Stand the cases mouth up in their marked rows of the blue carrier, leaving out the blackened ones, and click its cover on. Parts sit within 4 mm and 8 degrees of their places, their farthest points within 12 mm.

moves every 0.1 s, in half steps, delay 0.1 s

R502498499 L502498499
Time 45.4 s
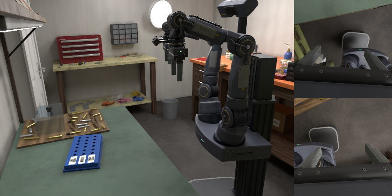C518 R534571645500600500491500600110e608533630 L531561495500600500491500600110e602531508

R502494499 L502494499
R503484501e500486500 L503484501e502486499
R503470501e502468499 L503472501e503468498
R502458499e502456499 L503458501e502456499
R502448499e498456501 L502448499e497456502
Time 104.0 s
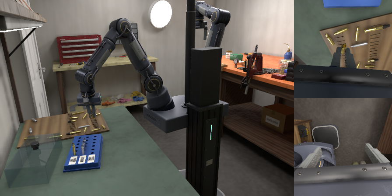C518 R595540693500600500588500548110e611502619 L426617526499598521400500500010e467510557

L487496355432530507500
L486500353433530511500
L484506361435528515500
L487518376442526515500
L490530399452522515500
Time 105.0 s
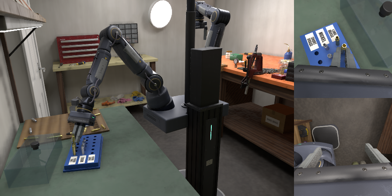C518 R595540692500600500588500548110e611502619 L419623471476578442407500538010e455519552

hold
L503500501
hold
L503502501
L504504502
L504508502
L503510501
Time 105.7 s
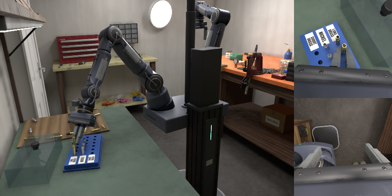C518 R595540692500600500588500548110e611502619 L420624471476578442407500538010e455519552

L502510499
L500510500
L501512502
L501510502
L501510502
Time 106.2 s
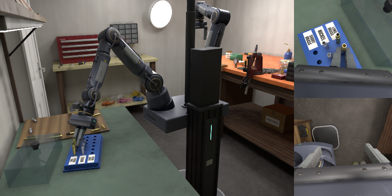C518 R595540692500600500588500548110e611502619 L420627471476578442407500538010e453521551

L501510502
L501510502500500500510
L501504502500500500509
hold
hold
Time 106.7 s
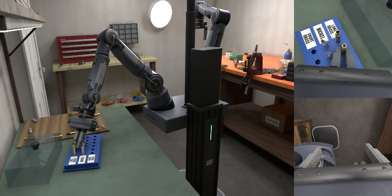C518 R595540692500600500588500548110e611502619 L420629471476578442407500538017e451523550

L502498499
hold
hold
hold
hold
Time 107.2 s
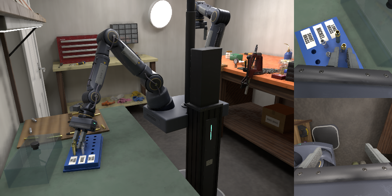C518 R595540692500600500588500548110e611502619 L420629471476578442407500538019e451522550

hold
hold
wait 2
L503500498
hold
L503498501
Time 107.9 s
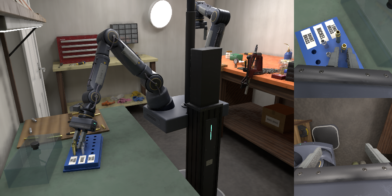C518 R595540693500600500588500548110e611502619 L420629470476578442407500538019e452522550

hold
hold
L503484505
L505464511500500500505
L507438522
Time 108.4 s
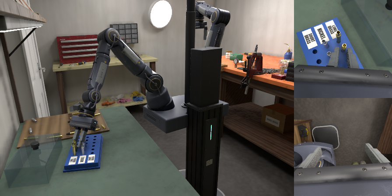C518 R595540692500600500588500548110e611502619 L420627471476578442407500538019e452522550

L506418534504498499500
L497410550511492498500e562450553
L487414559516486494500e566456538
L470428570525476491500
L454448582534470489500
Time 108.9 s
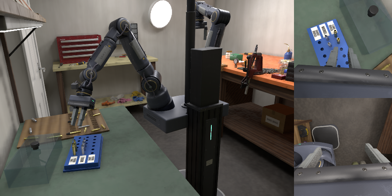C518 R595540693500600500588500548110e611502619 L419606483482583448405499531024e466510562

L432468593539466491500
L418486601542466494500
L413504597543466495500
L409514594543466500500
L406522594544466502500
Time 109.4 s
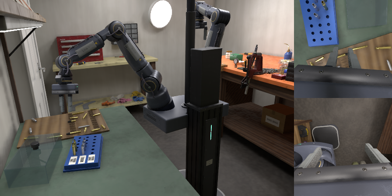C518 R595540693500600500588500548110e611502619 L400601508500598478400500501024e459514565

L405526592544466504500
L403530589543466507500
L404532586541466511500
L403534584542466515500
L401536583542464515500
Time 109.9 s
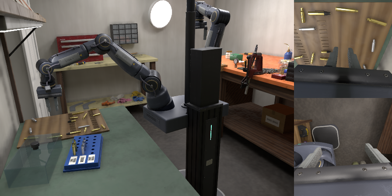C518 R595540693500600500588500548110e611502619 L374608532495599516405500470024e441529564

L401538578541464518500
L400540577539466522500
L399542572536464524500
L401544571534464525500
L410546563532468527500
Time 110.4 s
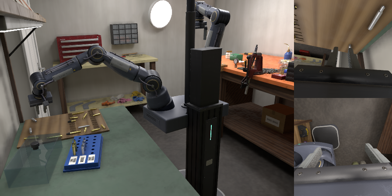C518 R595540693500600500588500548110e611502619 L347619553469585543419500441024e432543561

L422546549526472524500
L443540533519478518500
L466528521511486512500
L486514507504492507500
hold
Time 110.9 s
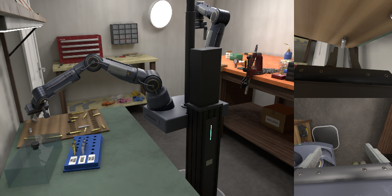C518 R595540693500600500588500548110e611502619 L331629564448570549431500428024e427553560

hold
hold
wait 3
L503498498
hold
hold
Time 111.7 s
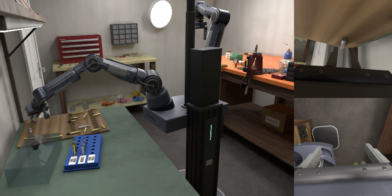C518 R595540693500600500588500548110e611502619 L331629563448570549432500427024e427553560

hold
L497502507500502500500
L493506512501504502500
L494514509501504502500
L498518501
L500520500
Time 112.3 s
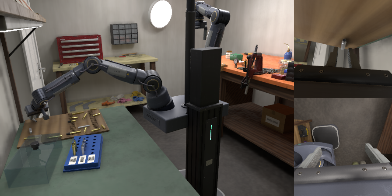C518 R595540693500600500588500548110e611502619 L330631565448569550430500428024e426556560

L503514501500500500476
hold
L503500501
hold
hold
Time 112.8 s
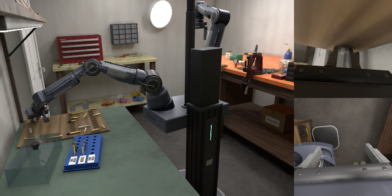C518 R595540693500600500588500548110e611502619 L329634565449569551430500429020e425559560

hold
L504498499
L511488495496502498500
L522476486494506494500
L542460472487510487500
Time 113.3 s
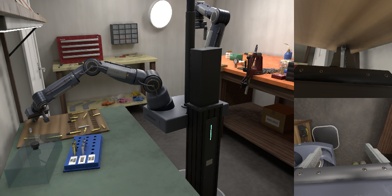C518 R595540693500600500588500548110e611502619 L330634565449570550430500429010e425558560

L565454454479514480500
L587460439472520476500
L602468427464524471500
L610472419461526471500
L614476414458528470500e523456523
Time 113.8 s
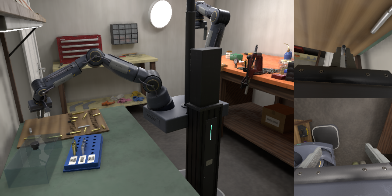C518 R595540693500600500588500548110e611502619 L348625552470587539420499440010e431545562

L612480415458526473500
L612482413454526475500
L613484410454526478500
L610486412453526481500
L607486412453526483500
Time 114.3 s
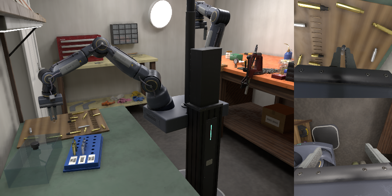C518 R595540693500600500588500548110e611502619 L377620529497600505408499461010e438532568

L610486409451528485500
L610488409449526486500
L606490410451526487500
L601496411451526492500
L597502416451526495500
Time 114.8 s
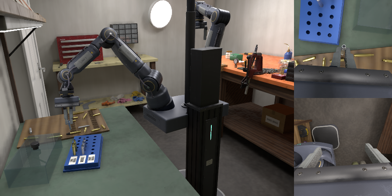C518 R595540693500600500588500548110e611502619 L405617505506592462401500484010e448521574

L587512425457522497500
L569520442466518499500
L549524458476512499500
L528522477486508500500
L514514488
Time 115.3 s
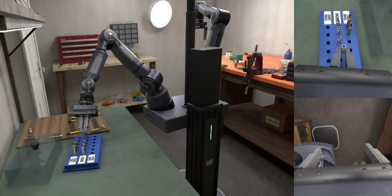C518 R595540693500600500588500548110e611502619 L425621488498574433400500502010e444525582

hold
hold
L501498502
hold
L501502502
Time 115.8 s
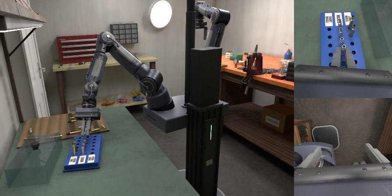C518 R595540693500600500588500548110e611502619 L426623486497572431400500504010e442528582

L502504499
L502508499
L502510499
L502510499
L502510499
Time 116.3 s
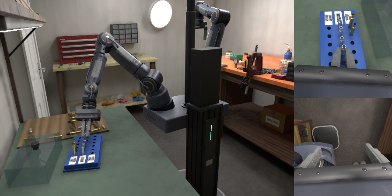C518 R595540693500600500588500548110e611502619 L426625486497572431400500504010e441529582

L501510502
L501510502
L502510499
L502510499500500500510
L502506499500500500509
